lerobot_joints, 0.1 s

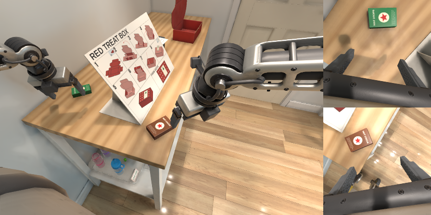R joints 102 9 -107 101 -95 61 -135, 407 71 141, 21 21 -96, 76 -65 3, 101. L joints 71 96 -88 101 -100 59 -140, 371 539 87, 26 11 -96, 52 -85 5, 101. Torso joints 463. Base. Head 24 47. Camera 113 33 486, 62 28 -73, 41 -91 0
{"right_j1.pos": 101.9, "right_j2.pos": 8.6, "right_j3.pos": -107.2, "right_j4.pos": 101.3, "right_j5.pos": -94.6, "right_j6.pos": 61.2, "right_j7.pos": -134.8, "right_grip.pos": 92, "left_j1.pos": 70.7, "left_j2.pos": 95.9, "left_j3.pos": -87.5, "left_j4.pos": 100.5, "left_j5.pos": -99.7, "left_j6.pos": 58.8, "left_j7.pos": -139.6, "left_grip.pos": 92, "t1.pos": 463.0, "forward.pos": 0.0, "left.pos": 0.0, "turn_left.pos": 0.0, "pan.pos": 23.9, "tilt.pos": 47.1}

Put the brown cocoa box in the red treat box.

{"right_j1.pos": 96.8, "right_j2.pos": 0.9, "right_j3.pos": -107.8, "right_j4.pos": 91.3, "right_j5.pos": -96.2, "right_j6.pos": 58.2, "right_j7.pos": -140.4, "right_grip.pos": 98, "left_j1.pos": 71.2, "left_j2.pos": 86.1, "left_j3.pos": -85.3, "left_j4.pos": 85.9, "left_j5.pos": -99.6, "left_j6.pos": 63.6, "left_j7.pos": -136.9, "left_grip.pos": 95, "t1.pos": 463.0, "forward.pos": 0.0, "left.pos": 0.0, "turn_left.pos": 0.0, "pan.pos": 23.9, "tilt.pos": 47.1}
